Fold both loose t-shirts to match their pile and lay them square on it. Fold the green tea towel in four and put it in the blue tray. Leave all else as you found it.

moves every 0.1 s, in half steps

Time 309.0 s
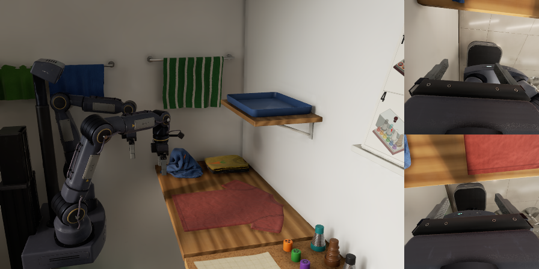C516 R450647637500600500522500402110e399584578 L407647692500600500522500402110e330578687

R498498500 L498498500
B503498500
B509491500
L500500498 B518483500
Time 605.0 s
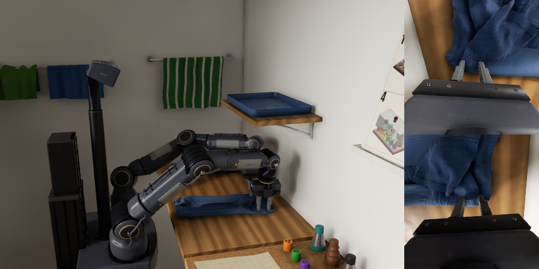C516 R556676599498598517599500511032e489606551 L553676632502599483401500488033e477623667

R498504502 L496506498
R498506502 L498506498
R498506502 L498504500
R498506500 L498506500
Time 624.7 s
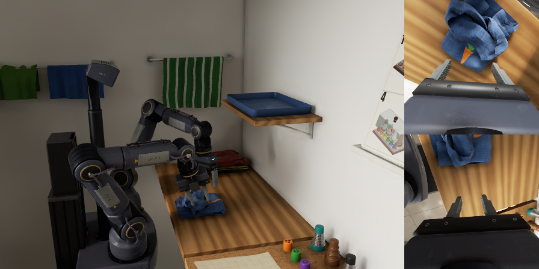C516 R492649563524593526595472510046e409591510 L500655616509599493440511579097e440589675

R509496487498496502500 L524512482507532507506
R510496485498496502500 L519512486505530507500
R508496485498494502504 L518514486505530507506
R508496485 L511516491508532505500
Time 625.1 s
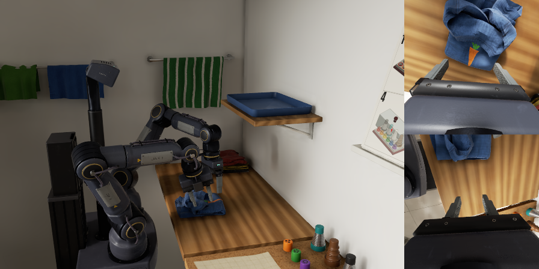C516 R495649559522594525596474514050e411590512 L505658612503600497460504592109e450593671

R510498483498496502500 L507520495508532505500
R512498479 L500532496504528502500
R512498479500498500500 L492544497500522500500
R508498481 L486550499500516500500
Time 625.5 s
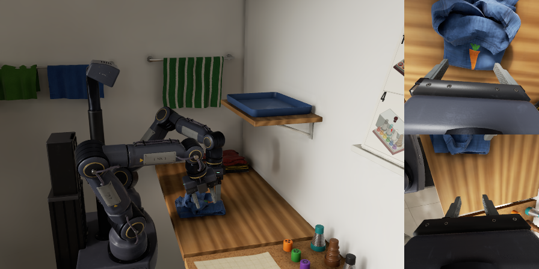C516 R497648555520595525595475516050e412589513 L506665611500600500480500598109e455596670

R506498484 L486552501500510500500
R503498490 L488542501
R500498496 L490528501
L494514499
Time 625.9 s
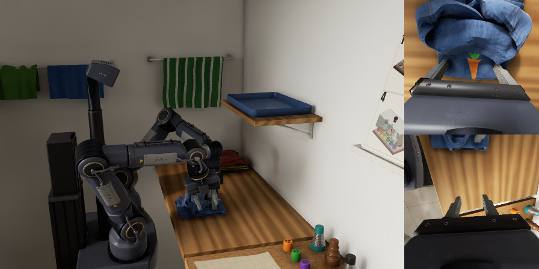C516 R499648553521594526595475516050e412589513 L504675611500600500485500599109e456598670

hold
hold
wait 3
R496498502
hold
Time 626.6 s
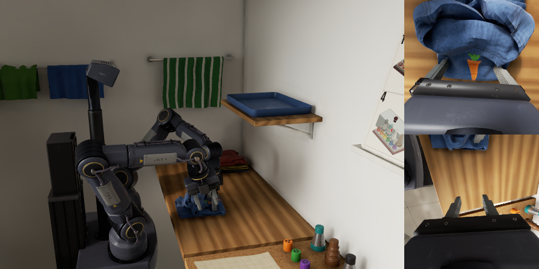C516 R499648553521594526595475516050e412589513 L504675611500600500485500599109e456598670

hold
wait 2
L498502502
hold
L498502502
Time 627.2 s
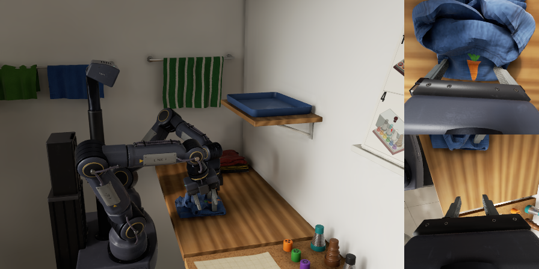C516 R498648553521594526595475516050e412589513 L504676611500600500485500599109e456598670

L498502500
L498504500
hold
L498502502
hold
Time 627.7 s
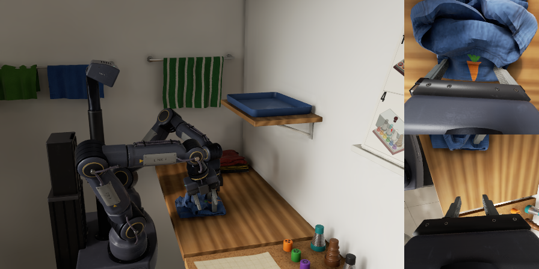C516 R498648553521594526595475516050e412589513 L504676611500600500485500599109e457598670

hold
L498502500
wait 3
L498500502
L502500502500496500500
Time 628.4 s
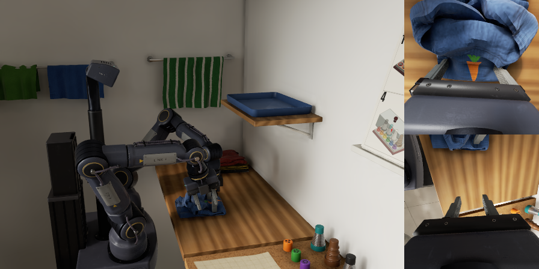C516 R498648553521594526595475516050e412589513 L504676611500600500484500599109e457598670

L506502503500488500500
L510502505500482500500
L516500506500476500500
L517502508500472500500
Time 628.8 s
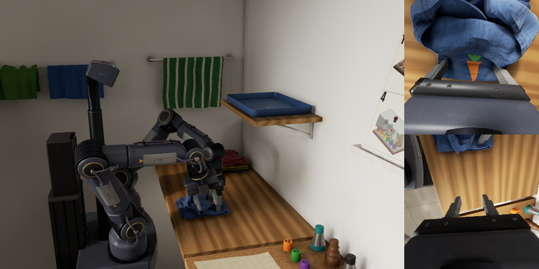C516 R498648553521594525595475516050e412589513 L506677611500600500473500596109e457599670

L517502508500470500500
L517502510500470498500
L517502510500470498500
L517502510500470500500
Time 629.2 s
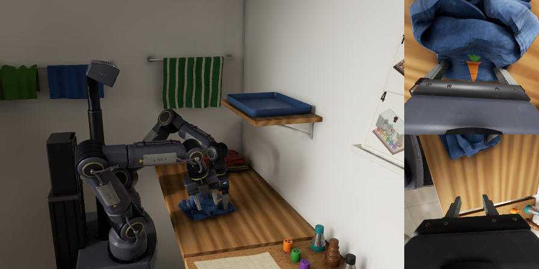C516 R498648553521594525595475516050e412589513 L510677613500600500450500587109e458599668

L517502510500470500500
L517502512500470500500
L517500516500470500500
L514502518500472500500
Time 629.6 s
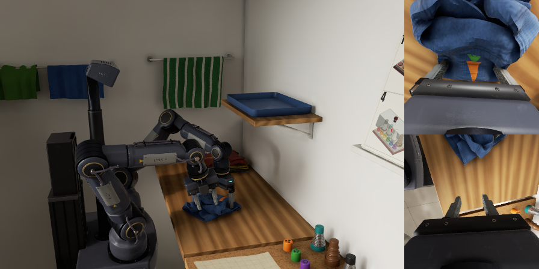C516 R498648553521594526595475516050e412589513 L514677616500600500433500574109e458599667

L514502518500470498500
L512502517500470498500
L512502519500470500500
L512502519500470500500
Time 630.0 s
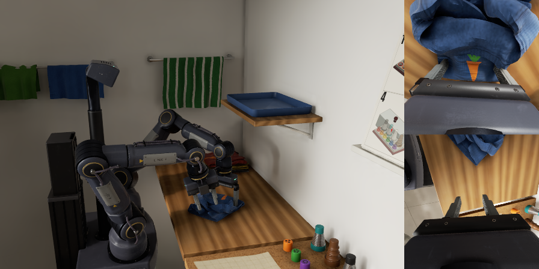C516 R498648553521594526595475516050e412589513 L516677619500600500420500560109e458599667

L510502519500470500500
L510502521502470500500
L508502523502470500500
L506502521500470500500
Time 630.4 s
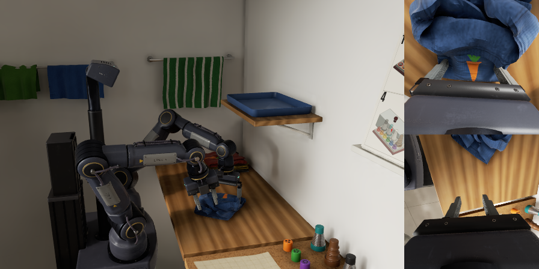C516 R499648553521594526595475516050e412589513 L519677623500600500408500539109e458599667

L506502523500468498500
L506502523500470500500
L504502522500470500500
L502502522500470500500
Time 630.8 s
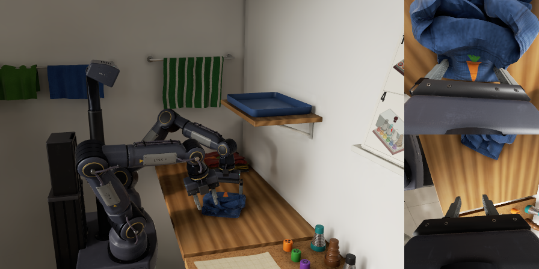C516 R498648553521594526595475516050e412589513 L520677627500600500402500518109e457598668

L500502524502470500500
L500502524502470500500
L500502522500470500500
L500502524500470500500
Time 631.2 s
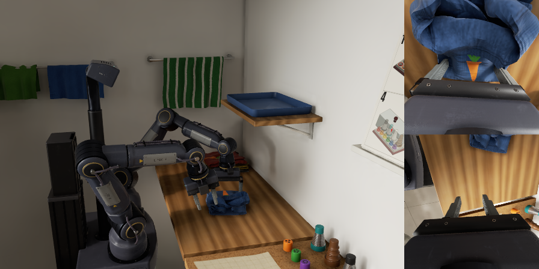C516 R498648553521594526595475516050e412589513 L520677631500600500400500499109e455597669

L498502524500470500500
L496502524500470500500
L494502523500470500500
L492502523500470500500
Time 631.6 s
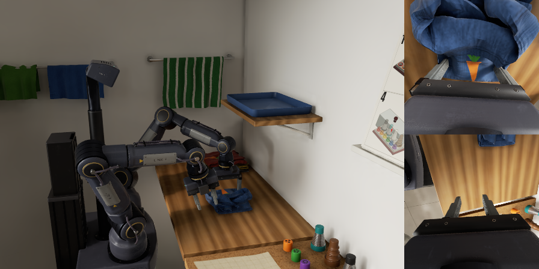C516 R498648553521594526595475516050e412589513 L520677635500600500403500475109e453596670

L492502521500474500500
L495502514502482500500
hold
L498502504500498500500
